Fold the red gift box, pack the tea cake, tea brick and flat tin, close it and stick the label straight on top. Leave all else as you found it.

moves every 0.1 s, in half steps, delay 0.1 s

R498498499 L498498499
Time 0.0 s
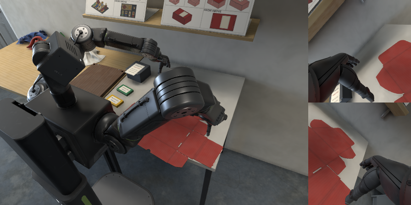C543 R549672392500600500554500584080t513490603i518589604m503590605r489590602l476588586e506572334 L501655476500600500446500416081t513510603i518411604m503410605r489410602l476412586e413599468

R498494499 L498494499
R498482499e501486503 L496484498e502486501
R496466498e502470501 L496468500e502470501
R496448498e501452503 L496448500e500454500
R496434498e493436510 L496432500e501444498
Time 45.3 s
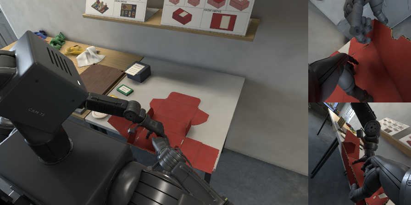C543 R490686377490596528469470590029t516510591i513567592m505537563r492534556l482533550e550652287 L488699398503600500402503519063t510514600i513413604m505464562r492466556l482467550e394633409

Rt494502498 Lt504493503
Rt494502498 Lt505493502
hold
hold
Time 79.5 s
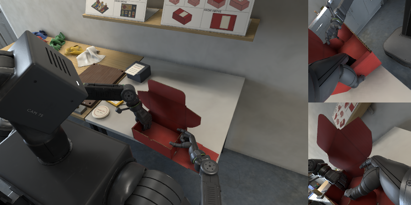C543 R509683388412507546546499589048t519498604i513581606m505537562r492534556l482533550e523671276 L469695415483598513420478556004t513468602i518453603m503452602r490452601l477452591e391628411

hold
hold
hold
hold
Ri495500499
Rt488497499i495500500
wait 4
Ri495500499
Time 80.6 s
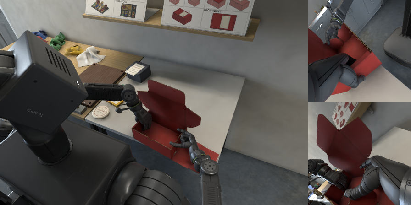C543 R509683388412507546546500589048t519498604i513581606m505536563r492534556l482533550e524671276 L469695415483598513420478556004t513469602i518453603m503452602r490452601l477452591e391628411

Ri496501499
Rm499499500
Ri496502499
hold
Rt489497499
Ri495502499
Rm500501500
hold
Ri495501498
Ri495502498
Rm501500500
hold
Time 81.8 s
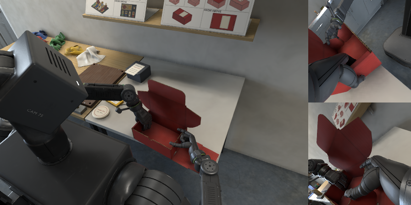C543 R509683388412507546546500589049t519498604i513582605m504537562r492534556l482533550e524671276 L469695415483598513420478556004t513468602i518453603m503451602r490452601l477452591e391628411

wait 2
Ri496502499
Ri496501499
Rm500500501
hold
Ri496501499
Rt489497498m500501500
Ri496501499
Rt488497499i496501500
Rt490496499i496500499
Rt488496499i496500500
Rt490497499
hold
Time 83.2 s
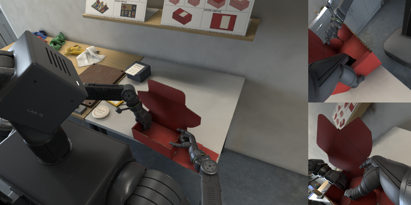C543 R509683388412507546546500589048t519498604i513581606m505537562r492534556l482533550e524671276 L469695415483598513420478556004t513469602i518453603m503452602r490452601l477452591e391628411

Ri496500499
hold
Ri496501499
Rm500499500
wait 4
Ri495501499
hold
Ri495502499
Rm500501500
hold
hold
L500520500505500509500
Ri495501498 L501522498510500516500
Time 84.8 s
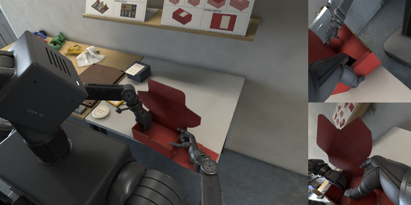C543 R509683388412507546546500589049t519498604i513583606m505537562r492534556l482533550e524671276 L469695415482598513420478556004t513468602i518453603m503451602r490452601l477452591e391627411

Ri495502498 L503522499514500522500
L503524497515500525500
L503524499512500521500
Rt489496499i495502499m500499500
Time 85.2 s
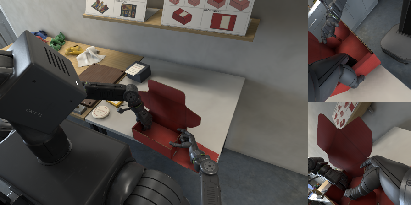C543 R509683389412507546546499589049t519498604i513582605m505537563r492534556l482533550e523671276 L469695415475595518423469555005t513468602i518451603m503450603r490451602l477452591e394626412

hold
Ri495500499
hold
Ri496500499
Ri496500499 L503524499508498512500
Ri496500500
hold
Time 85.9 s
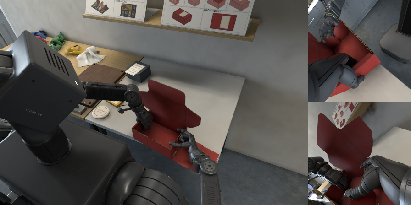C543 R509683389412507546546500589048t519497604i513580605m505536563r492534556l482533550e523671276 L469695415475595519423468555005t513468602i518451603m503450603r490451602l477452591e395626412

Ri496500500
Rm500501499
hold
Rt489498499
Rt489497498
Rm499500501
Ri496500499
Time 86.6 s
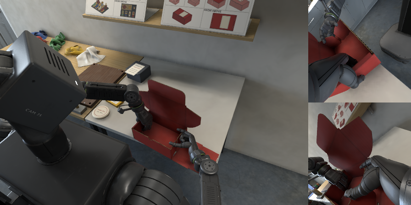C543 R509683389412507546546500589048t519498604i513581606m505537562r492534556l482533550e524671276 L469695415474595519423468555005t513468602i518451603m503450603r490451602l477452591e395626412

Rt489497499
Rm500500501
Ri496501499
hold
hold
hold
Ri496500500m501500500
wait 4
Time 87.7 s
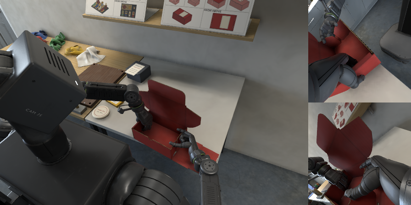C543 R509683389412507546546500589048t519498604i513581606m505537562r492534556l482533550e524671276 L469695415474595519423468555005t513468602i518451603m503450603r490451602l477452591e395626412

hold
Ri497500499
hold
Ri497501499
Ri496502499m499500499
hold
Ri496501499
hold
hold
Ri496500500
hold
Rm501499501
hold
hold
Ri496500499
Rm500501500
hold
Ri496501499
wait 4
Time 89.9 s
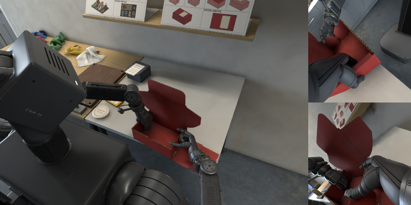C543 R509683389412507546546500589048t519498604i513580606m505537563r492534556l482533550e524671276 L469695415474595519423468555005t513468602i518451603m503450603r490451602l477452591e395626412

Ri496500499
Rm499500500
hold
Ri496500500
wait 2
Ri496499500 L501522498499498502500
L500520500491500491500t505469482i498516493r500504499
L498518499483500484500t504472485i498514494m500506498
L497516501481500478500t504474487i500513495m500504499r500503499
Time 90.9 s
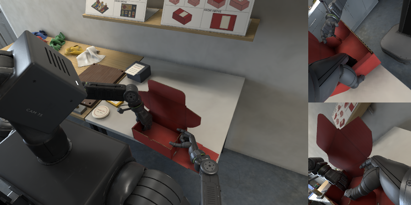C543 R509683389412507546546500589048t519498604i513580606m505536563r492534556l482533550e524671276 L469695415479596515422474556004t513468602i516452603m503451603r490451602l477452591e392627411

Rt489497499i496500499m501501500 L498512504479498473500t504475488i502511497
Ri495501499 L496510505478498470500t504475489i501510497m500502500
Ri495502498 L496508505477498468500t503476489i499509497
L496508505478498470500t503477489
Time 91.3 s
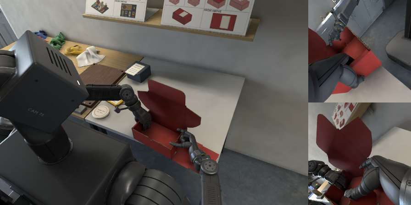C543 R509683389412507546546500589049t519497604i513580606m505537562r492534556l482533550e524671276 L469695415493600505419491558004t513469602i517452604m503451603r490452602l477452591e386631409

Ri495503498 L499510502489500486500t503478490e487508494
Ri495503499 L503512499503500503500t503479491e507494503
Rm500499500 L505514498513500519500t503480491
L505516498519500526500
